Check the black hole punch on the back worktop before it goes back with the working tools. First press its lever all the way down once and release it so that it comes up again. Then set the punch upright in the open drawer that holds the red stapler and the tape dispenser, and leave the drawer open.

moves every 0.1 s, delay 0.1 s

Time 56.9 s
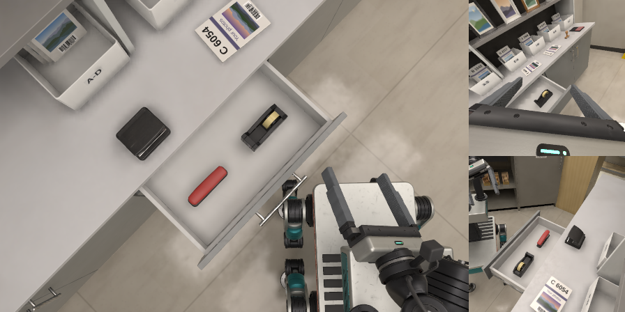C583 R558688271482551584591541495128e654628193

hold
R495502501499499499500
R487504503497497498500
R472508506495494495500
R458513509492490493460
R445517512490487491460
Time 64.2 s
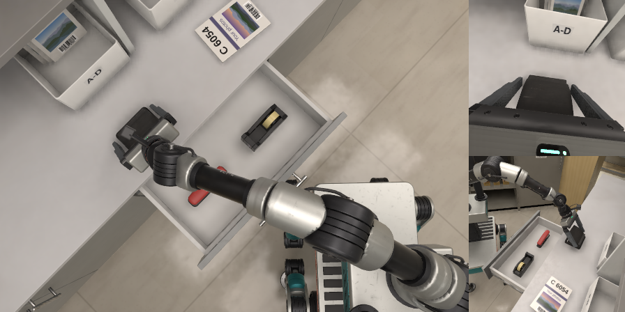C583 R432748306452576543568500574128e543664246

R500500500500500500460
R500500500500500500490
R500500500500500500490
R500500500500500500490
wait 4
R500492500
R502484499
R512472498
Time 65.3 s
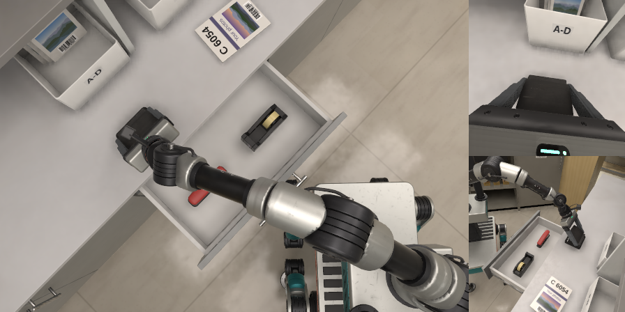C583 R432747306453577543568500574107e543664246

R526467496
R543472493
R556482491
R564491490500501500500
R567497491
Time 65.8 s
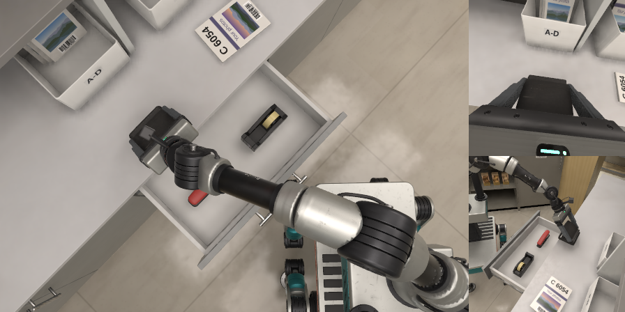C583 R449737303452576544567500574107e557644241

R567499490
R566500490500501499500
R561502490
R553506491
R538509493499501499500
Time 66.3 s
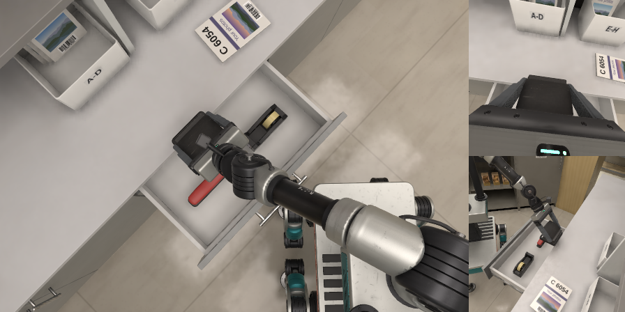C583 R476737300452576544568500573107e571631233

R524511496
R511508498
R505504499
hold
hold
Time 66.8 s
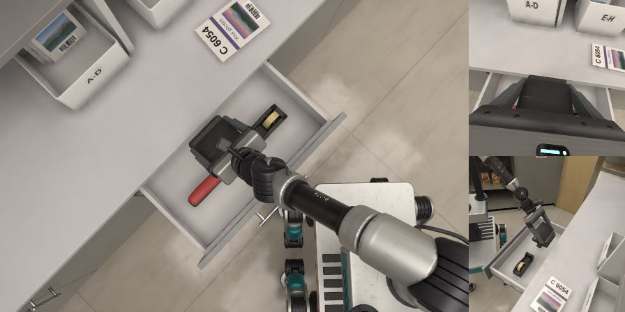C583 R482740299453577544569500573107e572630230

hold
R500506500
R500515500
R500529500
R500538500
R500541500
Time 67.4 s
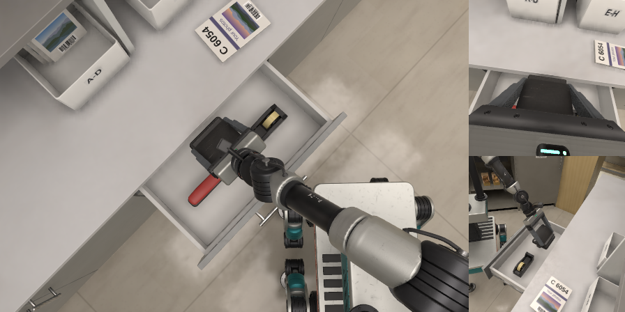C583 R482749299453577544569501573107e565633227

R499540501e460527481
R497536503501500500500e465527489
R494533507e470527496
R490529511
R487526513
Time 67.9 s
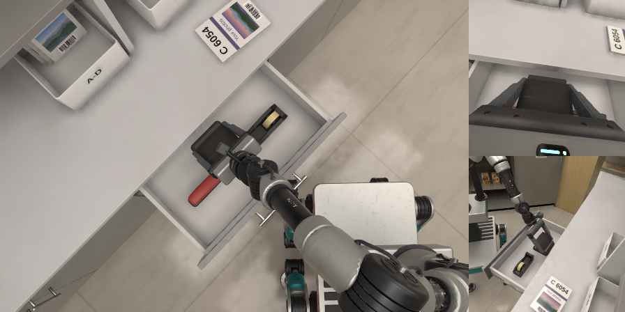C583 R481763300453576544569500573107e552643223

R486525514
R487526512
R491529509
R495529506
R498525502
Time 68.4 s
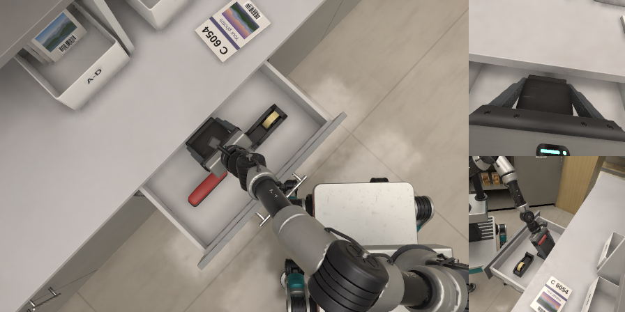C583 R475777306453576544569500573107e541656227

R499519501
R500515500
R500512500
hold
hold
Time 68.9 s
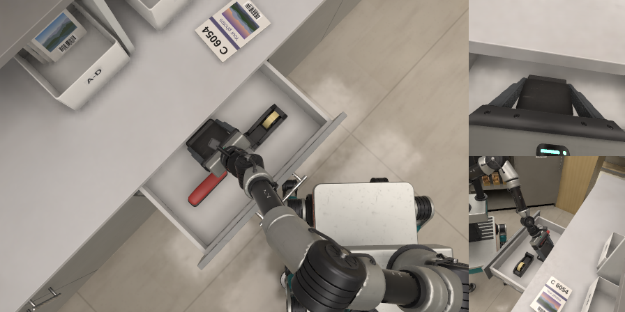C583 R475783306453576544569500573107e537662226

R501502499
hold
hold
R500503499500500500521
hold
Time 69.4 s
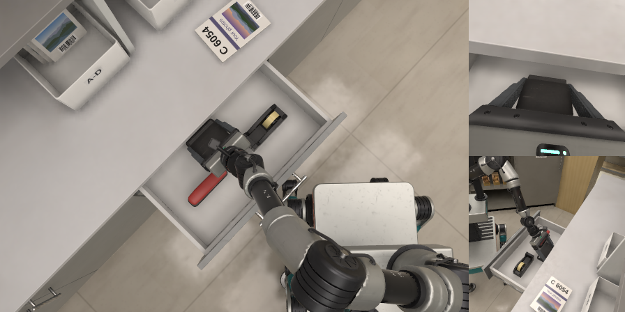C583 R475783306453576544569500573110e537662225

hold
hold
R503496499
R507488495
R512477489
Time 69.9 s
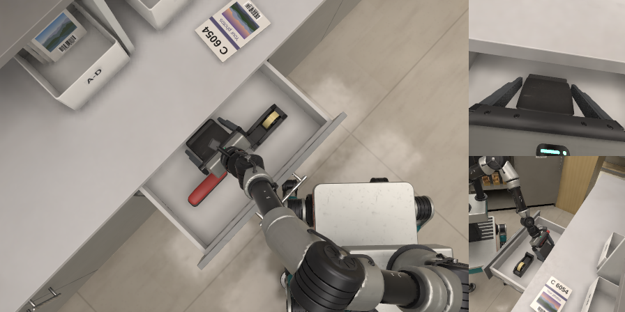C583 R475783305453576544569500573128e538661225

R518467482
R522457477
R525449476
R523443478
R520438481
